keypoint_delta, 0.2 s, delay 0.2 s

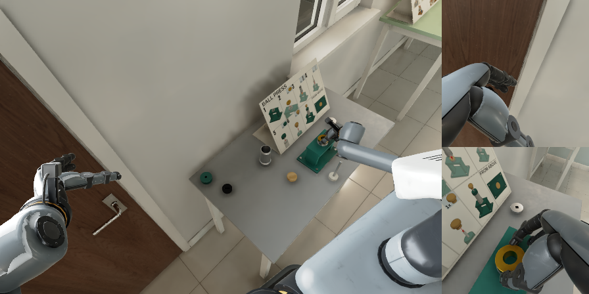R 370 962 686, -44 89 14, 65 20 74, 25, tips 17 17 124, 26 73 125, 6 45 63, -14 42 57. L -308 421 258, 29 66 69, 94 -5 -35, 96, tips 17 13 122, 29 -106 123, 6 -107 125, -18 -107 121. Camera 1102, -8 82 57, 99 10 0

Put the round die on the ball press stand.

R502505498504499519485492497t505527494i498474493m500500500r500499500 L501500501t500500500i500500500m500500500
